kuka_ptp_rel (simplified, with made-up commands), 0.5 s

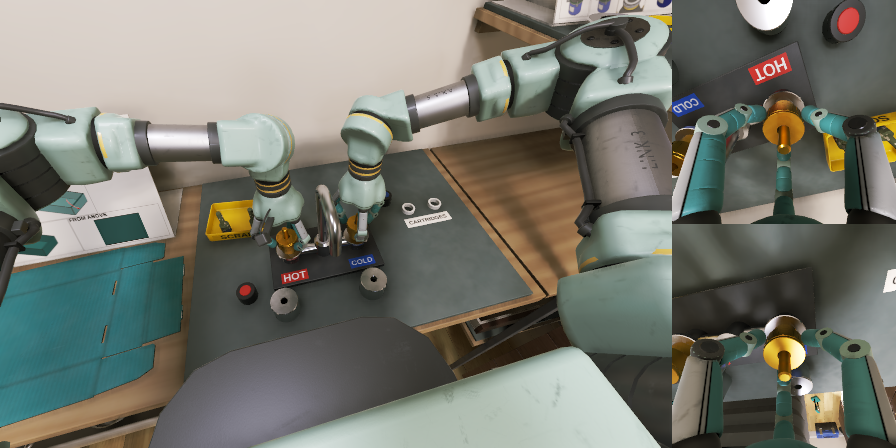R joints 107 35 -118 112 -104 79 0, 455 -160 980, -2 3 -100, -66 -75 -1, 47, tips 0 -31 146, 27 15 146, -28 16 146. L joints 96 13 -102 100 123 -94 33, 455 0 982, 0 0 -100, -15 99 0, 46, tips 0 31 146, 27 -15 146, -27 -16 146. Torso joints 415. Base. Head -14 51. Camera 101 -20 1445, 61 -16 -78, -25 -97 0

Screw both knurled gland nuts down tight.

R: GRIP(32.8)
R: SET_thumb({thumb_x 0.0, thumb_y 10.0, thumb_z -2.9})
R: SET_index({index_x -8.4, index_y -4.6, index_z -3.8})
R: SET_middle({middle_x 9.9, middle_y -6.2, middle_z -3.9})
L: GRIP(24.1)
L: SET_thumb({thumb_x 0.0, thumb_y -20.8, thumb_z -8.6})
L: SET_index({index_x -24.5, index_y 13.7, index_z -13.0})
L: SET_middle({middle_x 23.8, middle_y 14.3, middle_z -12.6})
